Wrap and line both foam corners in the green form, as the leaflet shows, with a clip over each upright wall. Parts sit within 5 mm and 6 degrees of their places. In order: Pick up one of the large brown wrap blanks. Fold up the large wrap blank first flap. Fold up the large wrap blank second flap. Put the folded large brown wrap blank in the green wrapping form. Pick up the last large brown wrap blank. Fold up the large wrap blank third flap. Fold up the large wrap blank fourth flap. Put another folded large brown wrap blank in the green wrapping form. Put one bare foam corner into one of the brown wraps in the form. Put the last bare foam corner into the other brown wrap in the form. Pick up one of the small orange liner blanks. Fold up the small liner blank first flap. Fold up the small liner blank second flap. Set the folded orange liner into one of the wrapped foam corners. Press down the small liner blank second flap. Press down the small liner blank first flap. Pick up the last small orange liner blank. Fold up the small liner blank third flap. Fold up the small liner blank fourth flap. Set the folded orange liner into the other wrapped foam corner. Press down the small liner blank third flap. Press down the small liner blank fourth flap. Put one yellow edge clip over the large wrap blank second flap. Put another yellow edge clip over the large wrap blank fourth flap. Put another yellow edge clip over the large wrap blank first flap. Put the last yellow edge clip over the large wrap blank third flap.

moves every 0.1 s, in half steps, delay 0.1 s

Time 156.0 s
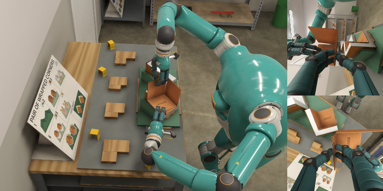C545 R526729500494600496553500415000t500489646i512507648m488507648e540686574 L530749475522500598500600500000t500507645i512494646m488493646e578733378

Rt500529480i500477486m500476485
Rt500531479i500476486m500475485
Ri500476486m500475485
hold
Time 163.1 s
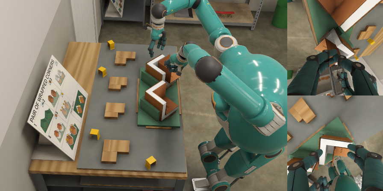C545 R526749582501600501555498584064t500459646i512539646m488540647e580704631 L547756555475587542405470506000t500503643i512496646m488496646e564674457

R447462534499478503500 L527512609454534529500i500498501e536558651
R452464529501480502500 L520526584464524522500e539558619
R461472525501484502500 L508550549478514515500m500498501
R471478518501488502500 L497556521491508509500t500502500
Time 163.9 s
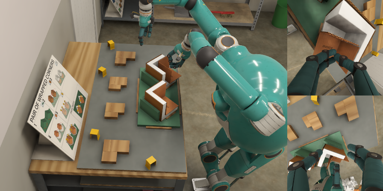C545 R512739592501600500536500593064t500459646i512539646m488540647e572704628 L550770576464591518418459541000t500505643i512495646m488495646e572692495

Lt500489495i500509496m500509496
R500500500 Lt500478487i500518490m500518490
L498506501501500502500t500475483i500521487m500521487
L494514501503500505500t500483489i500515492m500515492
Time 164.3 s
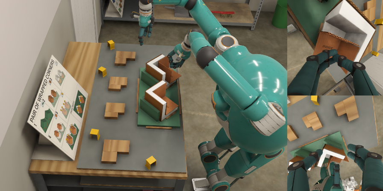C545 R512738592500600500536500593064t500459646i512539646m488540647e572704628 L550770577463591518418459541000t500501641i512498645m488498645e572692495

L488530503506500513500t500491495i500508496m500508496
L482546504509500520500t500498499i500503499m500503499e497518508
L478556504511498523500t500504501i500498501m500498501e494530510
L473558504512498525500t500507502i500496502m500496502e493538512
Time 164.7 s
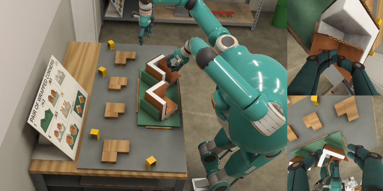C545 R512738592500600500536500593064t500459646i512539646m488540647e572704628 L546779577451584523425446537000t500501641i512497645m488497645e572696497

L471546498510494522500e491538509
L470526492508490516500
L467514487506486513500
L468506484504482509500t500496498i500504498m500504498
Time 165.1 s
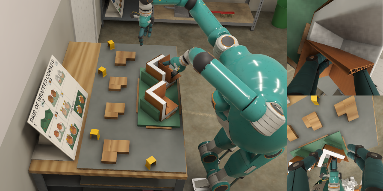C545 R512739592500600500536500593064t500459646i512539646m488540647e572704628 L540785577440576525430435530000t500506643i512494646m488494647e571701498

L468504484503482507500t500483491i500514493m500514493
L470502488501484506500t500473482i500523486m500523486
L474502492500486504500t500476485i500520488m500520488
L479502497501488502500t500485491i500513493m500513493
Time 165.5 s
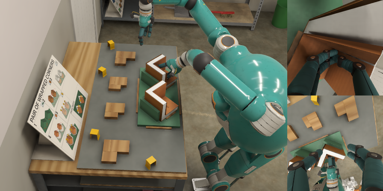C545 R512738592500600500536500593064t500459646i512539646m488540647e572704628 L533786573433572519431431520000t500499639i512499644m488499644e571703499

L484504499500492500500t500492496i500507497m500507497
L488508499500494500500t500498499i500503499m500503499
L489510496t500504501i500498501m500498501
L490508498t500508502i500495502m500496502
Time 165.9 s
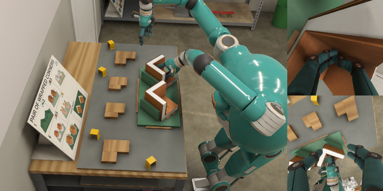C545 R512738592500600500536500593064t500459646i512539646m488540647e572704628 L531787574432572516430431516000t500500640i512498644m488498645e571705500

Lt500507502m500495502
hold
hold
L494498496498502501500
L500488496499506498500i500495502
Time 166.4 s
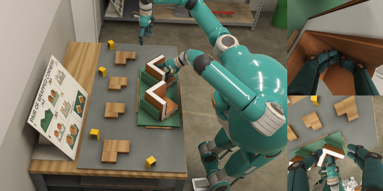C545 R512738592500600500536500593064t500459646i512539646m488540647e572704628 L531787574432572516430431516000t500503640i512498644m488497645e571706500

L515468495498514490500i500496502
L530450497493520481500t500498500i500501500m500502499
L532450498493520481500t500496499i500504499m500504499
L525462501495518485500t500494499i500505498m500505498
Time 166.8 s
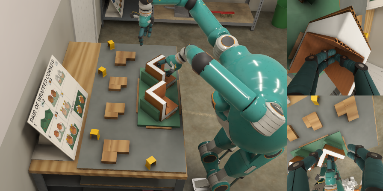C545 R512738591500600500536500593064t500459646i512539646m488540647e572704628 L535779573441578520426438526000t500506642i512494646m488494646e569700495

L514478502498510490500t500504503i500499501m500499501
L504494500t500504503m500499501
Lt500503502i500499501
Lt500495497i500507497m500507497
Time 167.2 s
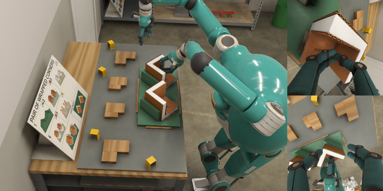C545 R512738592500600500536500593064t500459646i512539646m488540647e572704628 L538775573447582522424443531000t500507644i512494647m488494647e567697492

L500498500t500488492i500511494m500511494
R496502500500502500500 L504484500499502498500t500499497i500500498m500500498
R491506500498508501500 L508464498497504495500t500521502i500478502m500478502
R484512499498514501500 L511432490495506489500t500533504i500468503m500468503e500464478
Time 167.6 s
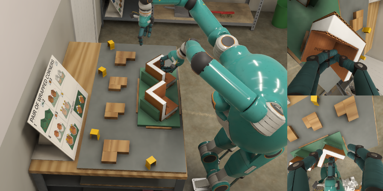C545 R511739592500600500538500593064t500459646i512539646m488540647e572704628 L539773573448583522424444532000t500505642i512497645m488497645e567696491

R478516500498522501500 L512408479495506485500t500534503i500470502m500470502
R469522499496530502500 L504402452499498485500i500477500m500477500
R462526498495536503500 L493410424502486486500t500510500
R457530498495540503500 L484434401504480485500t500503500
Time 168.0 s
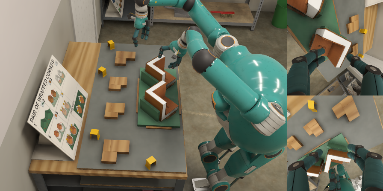C545 R505743592499600497554503584064t500459646i512539646m488540647e569705627 L540754565457588521419452533058t500540645i512464647m488464647e566687482

R456530496495542503500 L482462387505476482500
R454530497495542503500 L480484379502472481500
R455532499495542503500 L479496377502472481500e485486394
R455532499495542503500 L480502374502470481500
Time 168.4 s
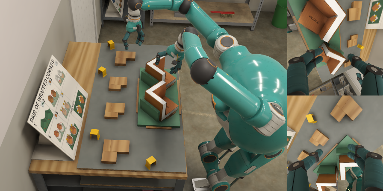C545 R495749591496600494578507562064t500459646i512539646m488540647e564708624 L537746541465592517409462516064t500541646i512460647m488460647e561679460

R455530499494542501500 L480502374502470481500
R455532499494542501500 L480502374502472481500
R455532499492542502500 L478502375501472484500
R455530499491542500500 L478502375499470485500
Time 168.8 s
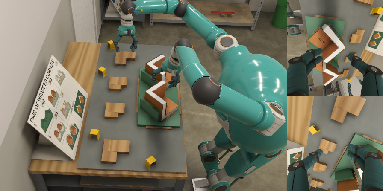C545 R484757591493599490595510530064t500459646i512539646m488540647e558712620 L532746510475596512403476492064t500541646i512460647m488460647e560680429

R455530499493542499500 L481500376499470483500e524508407
R454532497493542499500e474510479 L481500376499472483500e530510413
R454532497491542500500 L479500377498472486500e532514418
R455530499491542500500 L480502374496470486500e533516425
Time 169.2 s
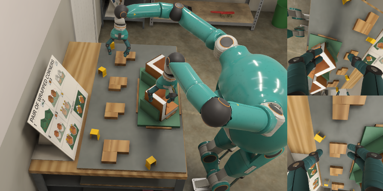C545 R475763590491599486600509502064t500459646i512539646m488540647e553714617 L528746486483598508405486473064t500541646i512460647m488460647e565682414

R455530499492542497500 L481504376498470486500e534516433
R455530499490542498500 L481520381498472486500e532520441
R455534499490540498500 L481540385496474486500
R455528499492538497500 L483564404497476488500
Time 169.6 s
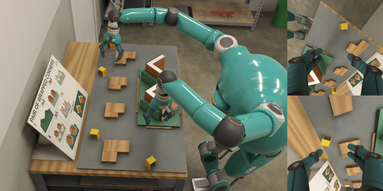C545 R466770590488598482595506470064t500459646i512539646m488540647e547718611 L524750459493600504412495453064t500541646i512460647m488460647e573686398

R460528499492536497500 L487590422496480491500
R466524498492532497500 L489602439497486493500
R473520499495526498500 L493598452497488495500
R482512500497516499500 L495574467
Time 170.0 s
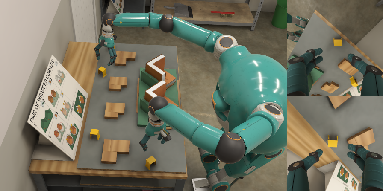C545 R457776589486597479584501446064t500459646i512539646m488540647e540722602 L522769443499600501419500442064t500541646i512460647m488460647e574695390

R489506501498510501500 L497546479498496501500e498510496
L498522492e498502501
hold
hold
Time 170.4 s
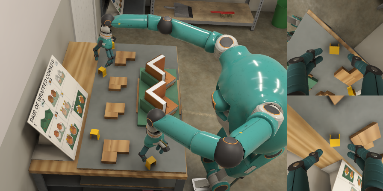C545 R455777589485597479580500441064t500459646i512539646m488540647e539723599 L521778439500600500420500439064t500541646i512460647m488460647e574699388

hold
hold
hold
R499514498t500508500i500492500m500492500 L500512500t500492500i500508500m500508500
R498530496t500512500i500488500m500488500 L500528500t500488500i500512500m500512500
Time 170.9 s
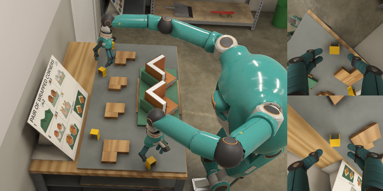C545 R455777589484597479581500441064t500459646i512539646m488540647e539724600 L521778439500600500420500439064t500541646i512460647m488460647e573699388

R498550496500502500500t500512500i500488500m500488500 L500548500t500488500i500512500m500512500
R496560497t500512500i500488500m500488500 L499560503t500488500i500513500m500513500
R499554498t500512500i500488500m500487500 L499552503t500488500i500513500m500513500
R499538498t500503499i500498499m500497499 L498536501500498500500t500497499i500503499m500503499
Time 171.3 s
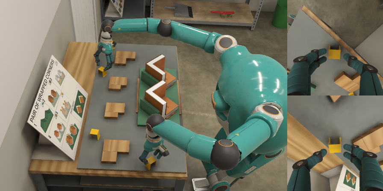C545 R455787589484597479580500440040t500471646i512528647m488528647e538728599 L521787439500600500420500439040t500529646i512472647m488472647e571703389

R500518500t500506498i500496499m500495498 L500518500t500493498i500505498m500505498
Rt500511496i500493498m500492497 L500508500500500500500t500489496i500508497m500508497
Rt500513496i500491498m500491498 L500502500t500487496i500510497m500510497
Rt500513496i500491498m500490498 Lt500487496
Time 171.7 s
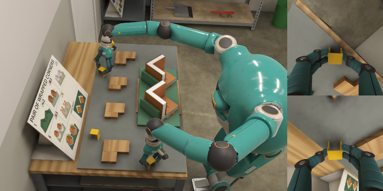C545 R455791589484597479580500440030t500476645i512523646m488523646e538731599 L521792439500600500421500439030t500524645i512477646m488477646e570706389

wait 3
R500498500 L500498500
R500484500 L500484500
R502462499500498500500 L501466502
R514436496502488499500 L501442511e511466504
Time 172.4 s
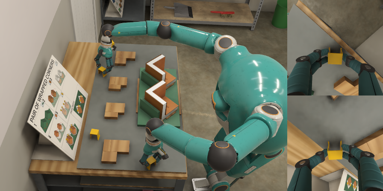C545 R455790589484597479580500440030t500476645i512523646m488523647e538730599 L521791439500600500421500439030t500524645i512477646m488477646e570705389

R527416492502476499500 L503422521500498500500
R544402486504464498500 L505406539
R559396479505452497500 L508400554499496498500
R568394476505446497500 L507396561500496500500
